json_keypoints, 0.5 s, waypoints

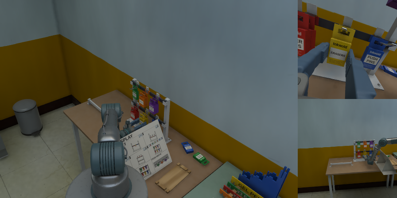R 723 266 104, 95 -31 1, -31 -95 0, 49. Base. Camera -479 -482 1240, 72 43 -55, 51 -86 1
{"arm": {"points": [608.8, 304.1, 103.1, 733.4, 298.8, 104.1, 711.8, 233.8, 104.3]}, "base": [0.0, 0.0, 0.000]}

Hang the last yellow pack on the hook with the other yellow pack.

{"arm": {"points": [608.0, 303.9, 102.2, 734.7, 304.9, 103.1, 709.0, 227.4, 103.5]}, "base": [0.2, -0.2, 0.000]}
